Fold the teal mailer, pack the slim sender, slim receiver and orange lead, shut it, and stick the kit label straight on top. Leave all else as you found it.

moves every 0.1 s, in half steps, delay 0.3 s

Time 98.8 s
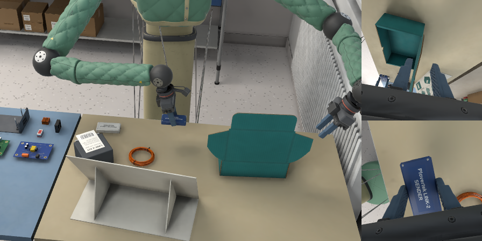C539 R512796615526597499494501400051e378757662 L637761563450586504497503400034e675719688

R585484438498500498500
R585486444498498498500
R590488452
R595488463
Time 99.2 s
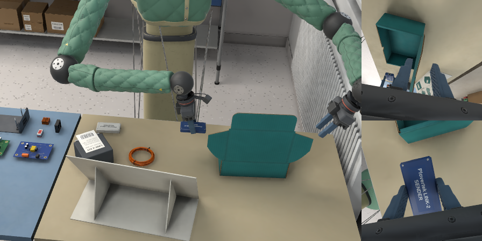C539 R531793601526597500496501400051e398757650 L637761563450587504497503400034e676719688

R598490475
R601494487498498500500
R596502493
R576534495
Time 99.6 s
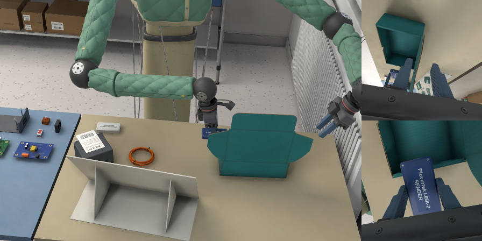C539 R552792591526597500497501400051e419755641 L637761563450587504497503400034e676719688

R548568496
R520592496
R502600496
R494584497
